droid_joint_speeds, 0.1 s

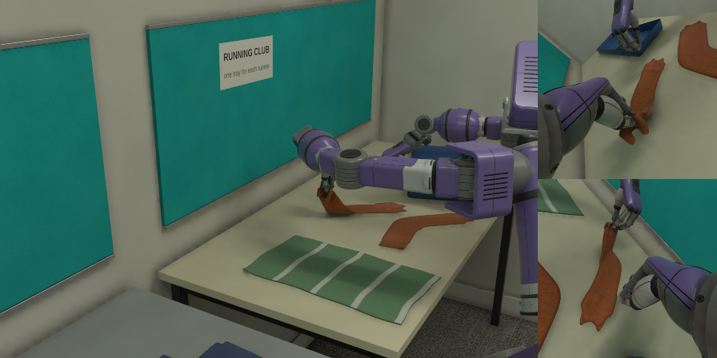R joints 124 4 -97 49 111 -51 -25, 646 103 106, 0 0 -100, 42 91 0, 0, tips 14 42 124, 21 52 126, 4 50 125, -13 51 121. L joints 116 51 -78 52 115 -74 -62, 628 351 106, 0 0 -100, -54 84 0, 0, tips 16 -38 126, 23 -51 126, 4 -49 125, -12 -47 122. Torso joints 346. Base. Camera -1129 1070 823, 90 -26 -34, -28 -96 -2

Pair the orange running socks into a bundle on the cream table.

[-0.12, -0.02, 0.07, 0.16, -0.03, 0.00, -0.21, 0.98, -0.010, -0.097, 0.016, 0.007, 0.092, 0.018, -0.002, 0.089, 0.008, 0.000, 0.070, 0.010, 0.00, 0.00, 0.00, -0.01, 0.00, 0.00, 0.00, 1.00, 0.000, 0.000, 0.000, 0.000, 0.000, 0.000, 0.000, 0.000, 0.000, 0.000, 0.000, 0.000, 0.000, 0.000, 0.000, 0.00]
